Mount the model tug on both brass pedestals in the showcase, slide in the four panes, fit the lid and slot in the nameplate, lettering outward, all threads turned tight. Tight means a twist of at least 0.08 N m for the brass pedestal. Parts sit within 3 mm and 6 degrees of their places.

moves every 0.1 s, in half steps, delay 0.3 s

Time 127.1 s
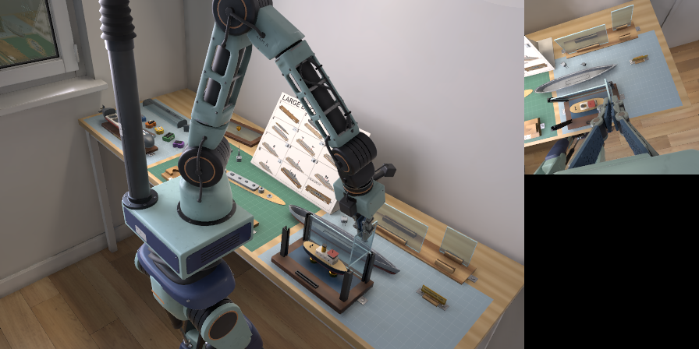C534 R571674456528592527569500427002e494551468

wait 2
R506512506
R514524512503500499500
R513528509
R504524502
R498514499
hold
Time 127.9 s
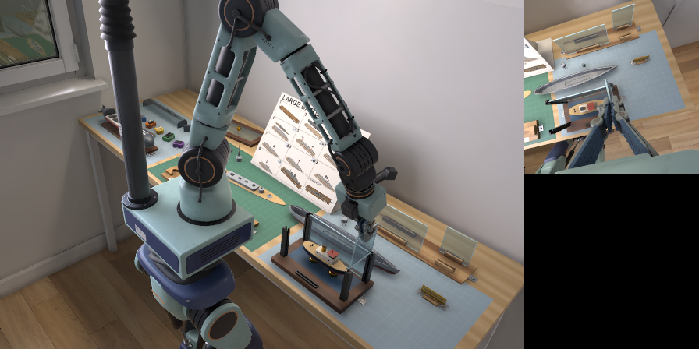C534 R572677457528592527569500427002e497552468

hold
hold
R500526500e523508504
R499554502
R499574502
R498578499
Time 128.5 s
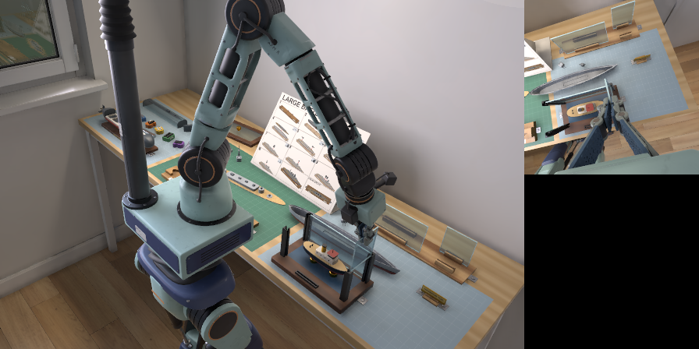C534 R573680457529592528569500427002e500553467

R498574499
R499560502
R499542502
R497524501
R499512502
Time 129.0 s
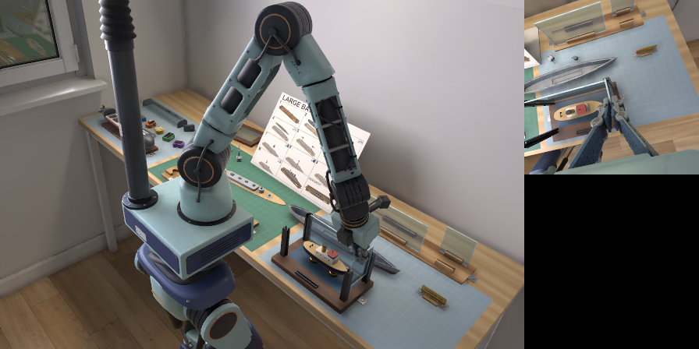C534 R573698457529592527569500428002e515559463

hold
R499502502
hold
R500500500500500500500
hold
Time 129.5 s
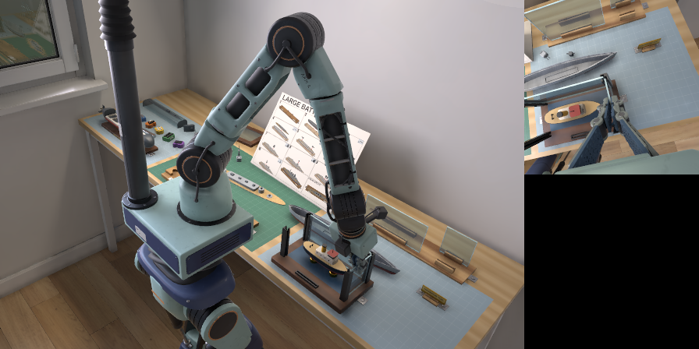C534 R573705457529592527569500427002e520562461

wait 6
R500500500500500500512
hold
hold
hold
hold
hold
R500476500500500500526
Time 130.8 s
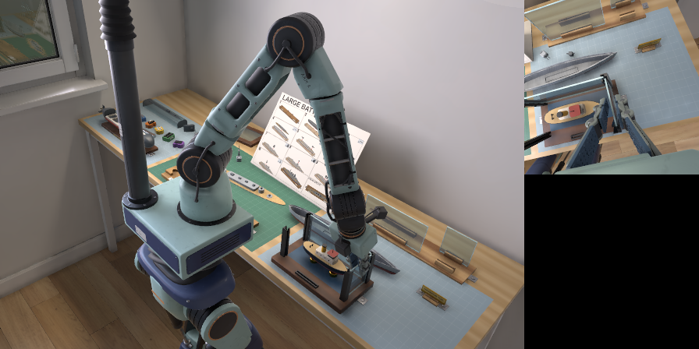C534 R573705457529592527569500427018e520562460

R504452502499502502500
R522442514498514504500
R547446526494526506500
R568458538490538506500
R584470546488548505500
R588484551491552500500
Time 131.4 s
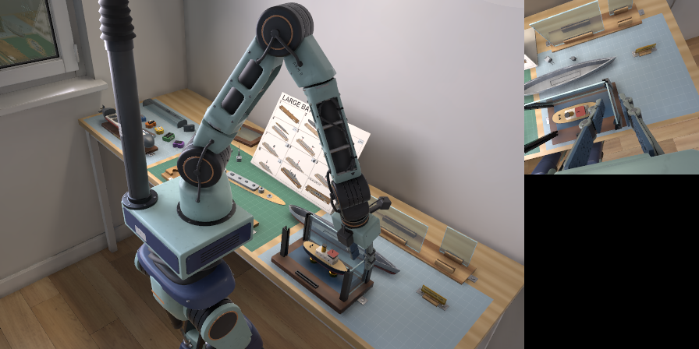C534 R574696458529592525565500424041e514558465

R592492553496554495500
R591498555503552495500
R591500555511550497500
R591502555513550498500
R589500554513548498500
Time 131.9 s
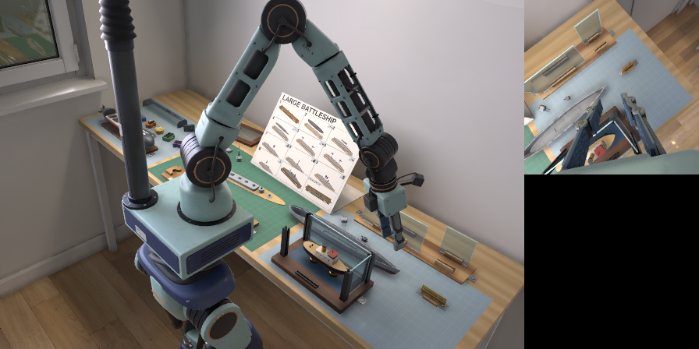C534 R594689469532594507534496406044e516560485

R589500554514548496500
R590502552511550497500
R590502552504550500500
R589500554499550502500
R585500549493550501500
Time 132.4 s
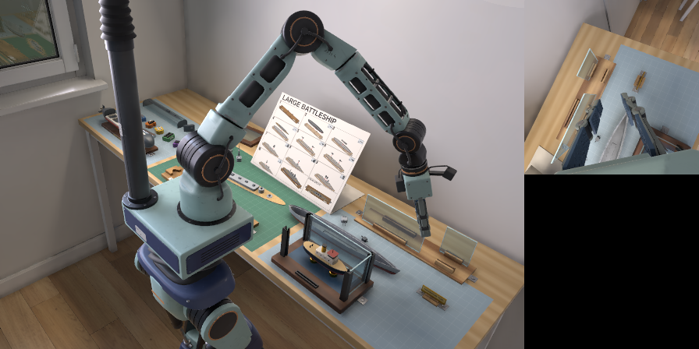C534 R621689485535594499483506402044e527573505

R581500545488548500500
R573500542488540498500
R562500537492534493500
R540500522497522494500
R518500510
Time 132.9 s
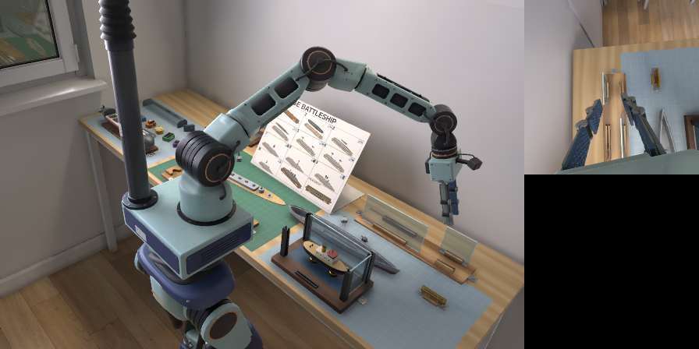C534 R644689498528594481441501420044e540602522

R505498503
R502496501501500498500
hold
hold
R500500500
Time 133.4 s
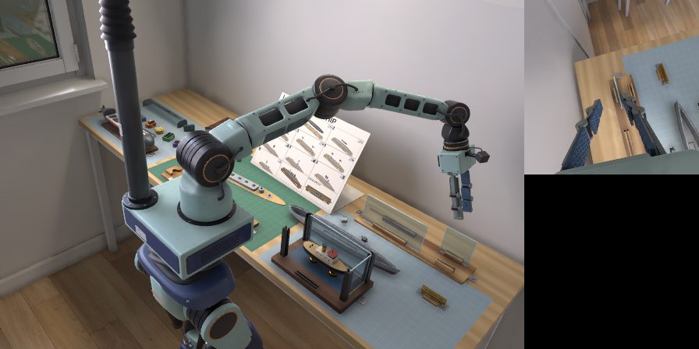C534 R653689503526592472428499431044e548616520

hold
hold
R499516490502500496474
R495534479503500495500e488498518
R495548472504500493500
R498550474504500493500
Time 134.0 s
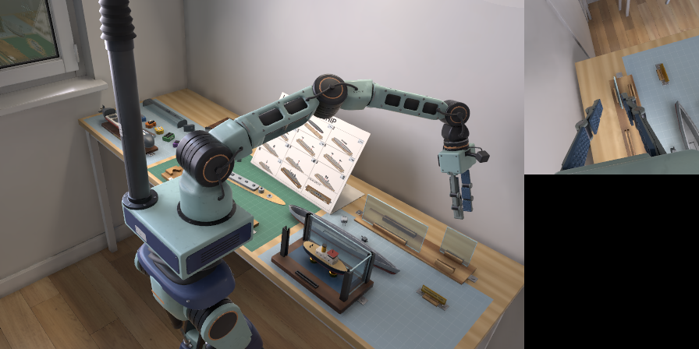C534 R653689503526592472428500431044e547616520

R500548479
R501540489503500499500
R503538495
R505532496
R504520497
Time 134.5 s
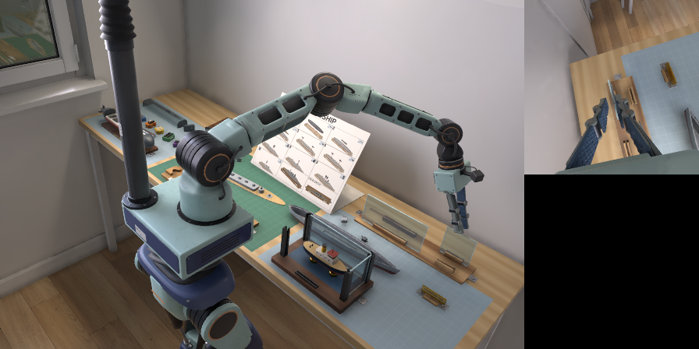C534 R653701497531592475428506431018e546616522

hold
hold
hold
R500500500500500500482
hold
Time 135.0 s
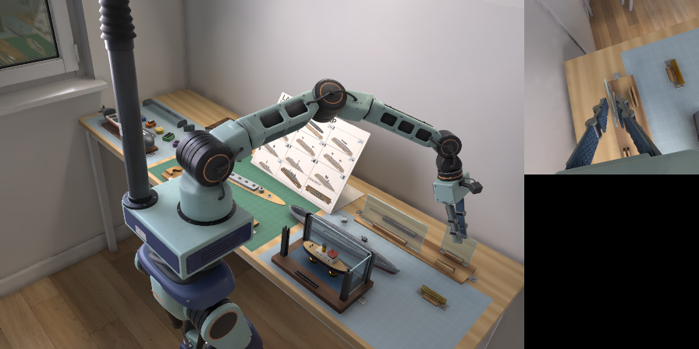C534 R653707496531592476428506431018e547620521

hold
hold
hold
hold
hold
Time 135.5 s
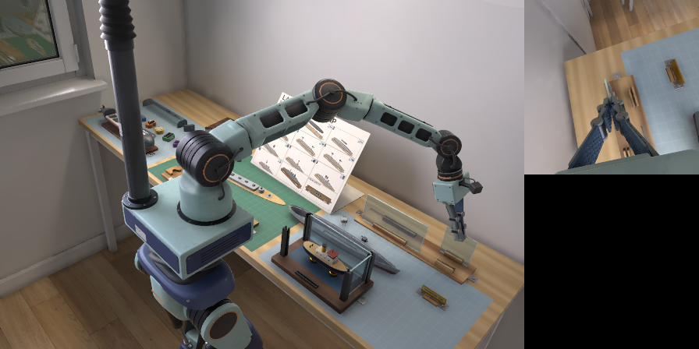C534 R653707496531592476428506431002e547620521

hold
R500480500
R498460499
R498440499
R496428500
R491418500499494502500
R479416493498486504500e477444501
R453426481501472507500e459420500
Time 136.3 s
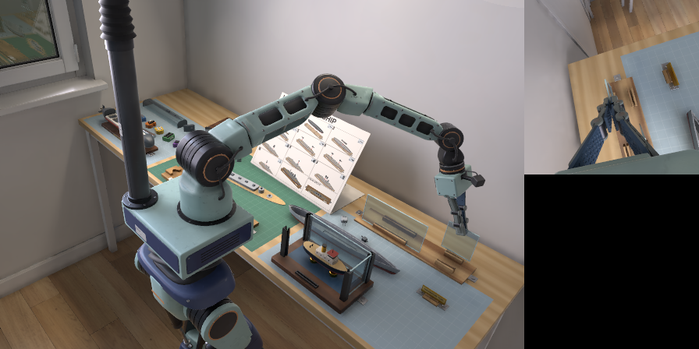C534 R653702496531592476428506431002e546615521

R426438473501458510500
R410452469500450512500
R404466467499448511500
R402482466500448509500
R399492464501446507500
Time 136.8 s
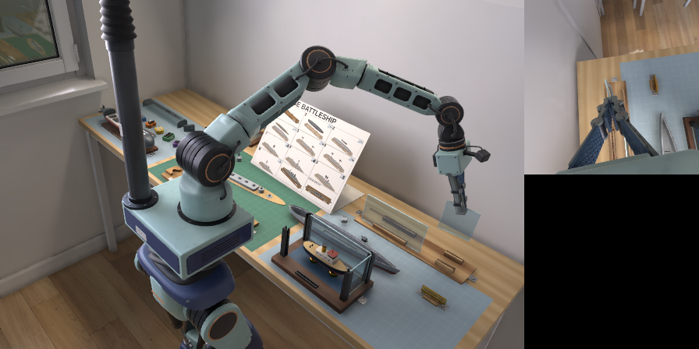C534 R643680492532593483443504418002e537595520

R399498464501446507500
R401500464500448504500
R399500463501448503500
R399500464502446501500e442448422
R399500464501446498500e444458428
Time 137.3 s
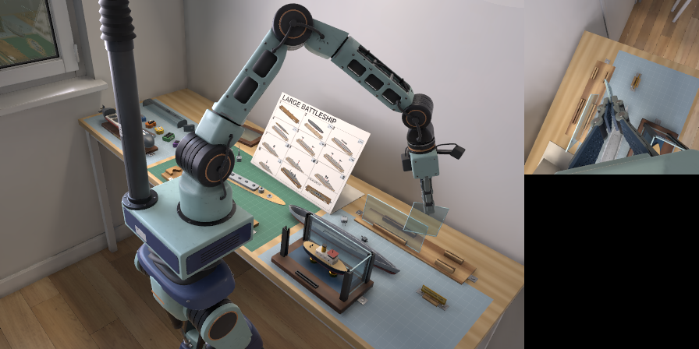C534 R616675483532595499490502401002e519568505

R401500464501448498500e442466431
R401500464502448496500e442474436
R403502465501448494500e443480446
R414502469502454492500
R433500477501464494500
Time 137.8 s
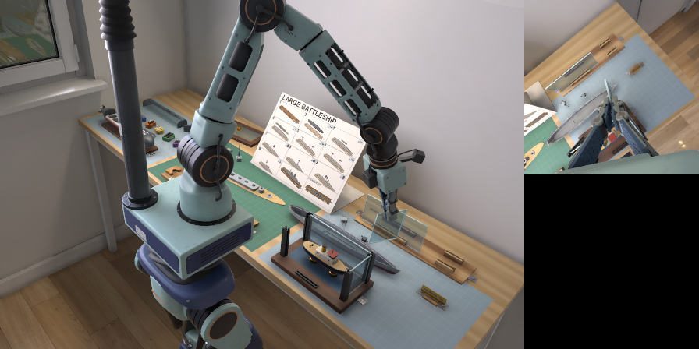C534 R588675474531594515539502408002e502554484

R464500487499480497500
hold
hold
hold
hold
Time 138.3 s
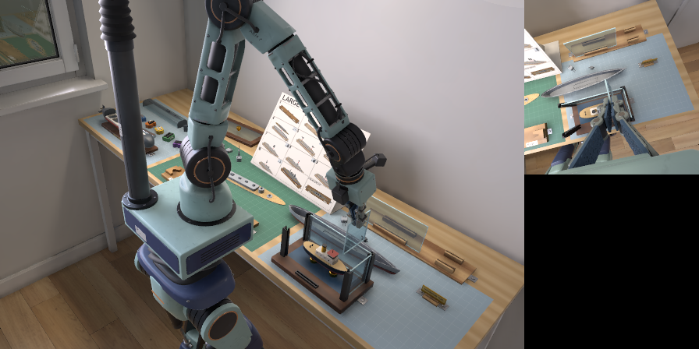C534 R568675467530592527569499427002e489550473

hold
B500501500
B499505500
B498511500
B498517500
B498523500
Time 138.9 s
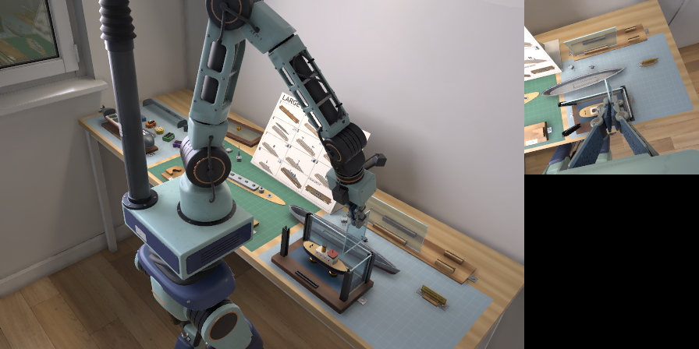C534 R568675467529592527569499428002e490550474

B497527500
B496530500
R498500499 B495533500
B495535500
B496535500
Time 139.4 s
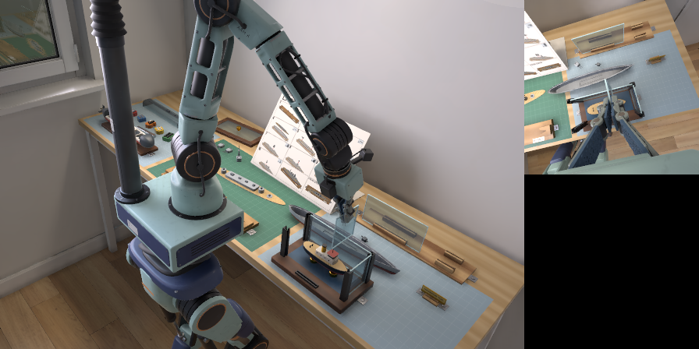C534 R561675474529592527569499427002e482550480

B496535500
B496534500
B495532500
B496530500
B497525500
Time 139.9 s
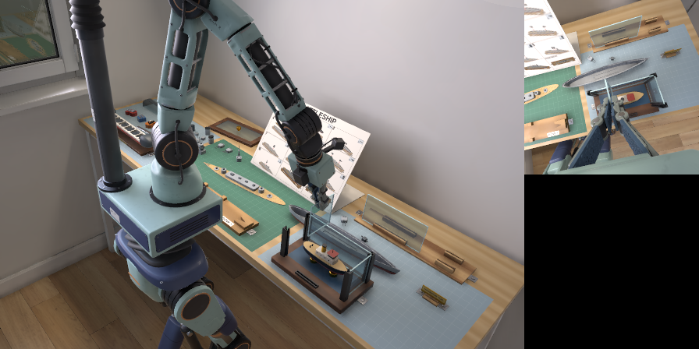C534 R547675484529592527569499427002e467550492

B498521500
B498515500
B498510500
hold
hold
